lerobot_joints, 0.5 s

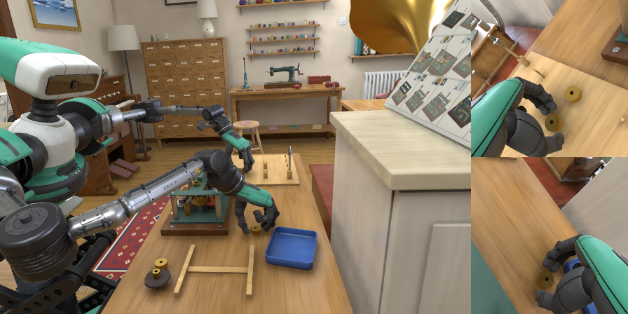R joints 94 40 -71 89 65 -66 23, 670 -121 17, 0 0 -100, 91 41 0, 35, tips 14 22 124, 24 72 125, 7 72 125, -10 40 66, -21 40 59. L joints 104 67 -84 103 82 -57 12, 608 251 25, -1 0 -100, -90 44 1, 36, tips 15 -21 124, 24 -72 125, 7 -72 126, -10 -40 66, -21 -39 59. Torso joints 114. Base. Camera 690 -790 435, -8 94 -33, 100 7 -6
{"right_j1.pos": 94.1, "right_j2.pos": 40.2, "right_j3.pos": -70.8, "right_j4.pos": 88.5, "right_j5.pos": 65.0, "right_j6.pos": -65.5, "right_j7.pos": 23.3, "right_grip.pos": 36, "right_thumb_x.pos": 14.4, "right_thumb_y.pos": 21.9, "right_thumb_z.pos": 124.1, "right_index_x.pos": 23.9, "right_index_y.pos": 71.7, "right_index_z.pos": 125.1, "right_middle_x.pos": 6.6, "right_middle_y.pos": 72.1, "right_middle_z.pos": 125.2, "right_ring_x.pos": -9.7, "right_ring_y.pos": 40.1, "right_ring_z.pos": 65.9, "right_little_x.pos": -21.5, "right_little_y.pos": 39.5, "right_little_z.pos": 59.0, "left_j1.pos": 103.9, "left_j2.pos": 67.0, "left_j3.pos": -83.8, "left_j4.pos": 102.9, "left_j5.pos": 82.4, "left_j6.pos": -56.6, "left_j7.pos": 11.7, "left_grip.pos": 37, "left_thumb_x.pos": 15.1, "left_thumb_y.pos": -21.5, "left_thumb_z.pos": 124.1, "left_index_x.pos": 23.8, "left_index_y.pos": -72.1, "left_index_z.pos": 125.4, "left_middle_x.pos": 6.7, "left_middle_y.pos": -72.1, "left_middle_z.pos": 125.6, "left_ring_x.pos": -10.2, "left_ring_y.pos": -40.1, "left_ring_z.pos": 65.6, "left_little_x.pos": -21.2, "left_little_y.pos": -39.4, "left_little_z.pos": 59.1, "t1.pos": 113.8, "forward.pos": 0.0, "left.pos": 0.0, "turn_left.pos": 0.0}

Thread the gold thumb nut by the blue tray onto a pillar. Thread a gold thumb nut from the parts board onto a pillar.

{"right_j1.pos": 94.0, "right_j2.pos": 40.2, "right_j3.pos": -70.9, "right_j4.pos": 88.6, "right_j5.pos": 64.9, "right_j6.pos": -65.4, "right_j7.pos": 23.4, "right_grip.pos": 27, "right_thumb_x.pos": 15.4, "right_thumb_y.pos": 26.9, "right_thumb_z.pos": 124.1, "right_index_x.pos": 23.9, "right_index_y.pos": 67.6, "right_index_z.pos": 125.1, "right_middle_x.pos": 6.6, "right_middle_y.pos": 67.1, "right_middle_z.pos": 125.2, "right_ring_x.pos": -9.8, "right_ring_y.pos": 40.0, "right_ring_z.pos": 65.8, "right_little_x.pos": -21.1, "right_little_y.pos": 39.6, "right_little_z.pos": 58.8, "left_j1.pos": 103.8, "left_j2.pos": 67.1, "left_j3.pos": -83.8, "left_j4.pos": 103.0, "left_j5.pos": 82.2, "left_j6.pos": -56.5, "left_j7.pos": 11.8, "left_grip.pos": 28, "left_thumb_x.pos": 15.1, "left_thumb_y.pos": -25.6, "left_thumb_z.pos": 124.1, "left_index_x.pos": 23.8, "left_index_y.pos": -66.8, "left_index_z.pos": 125.4, "left_middle_x.pos": 6.7, "left_middle_y.pos": -66.1, "left_middle_z.pos": 125.6, "left_ring_x.pos": -10.3, "left_ring_y.pos": -40.4, "left_ring_z.pos": 65.8, "left_little_x.pos": -20.9, "left_little_y.pos": -39.5, "left_little_z.pos": 59.2, "t1.pos": 113.8, "forward.pos": 0.0, "left.pos": 0.0, "turn_left.pos": 0.0}
